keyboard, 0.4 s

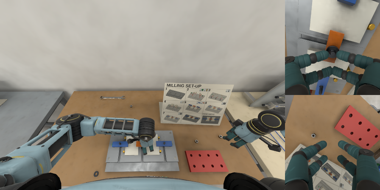R 447 510 143, 0 100 0, -82 0 -57, 22, tips 19 -19 131, 19 19 131, -19 19 131, -19 -19 131. L 16 601 145, 0 100 0, -26 0 97, 12, tips 19 14 108, 19 -14 108, -19 -6 108, -19 5 109. Base. Head 0 50. Camera 669, 0 76 65, 100 0 0

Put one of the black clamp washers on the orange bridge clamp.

L> f4 x12
